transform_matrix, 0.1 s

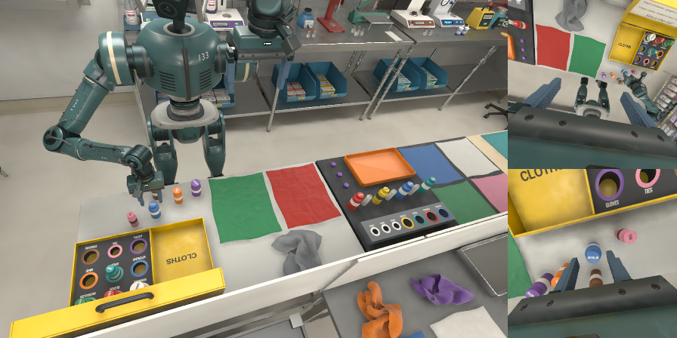R 402 -189 110, 14 -1 -99, -1 -100 0, 51. L 480 115 620, 0 0 -100, 0 -100 0, 110. Base. Camera 962 -88 961, -57 28 -77, 30 95 13
right matrix: 0.990 -0.011 0.141 0.402 -0.011 -1.000 -0.006 -0.189 0.141 0.004 -0.990 0.110; gripper: 0.051
left matrix: 1.000 0.001 0.001 0.480 0.001 -1.000 0.000 0.115 0.001 0.000 -1.000 0.620; gripper: 0.110
base: 0.000 0.000 0.000

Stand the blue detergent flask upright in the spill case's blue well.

right matrix: 0.990 -0.012 0.140 0.402 -0.011 -1.000 -0.006 -0.190 0.140 0.004 -0.990 0.097
left matrix: 1.000 0.002 0.001 0.480 0.002 -1.000 -0.001 0.115 0.001 0.001 -1.000 0.619
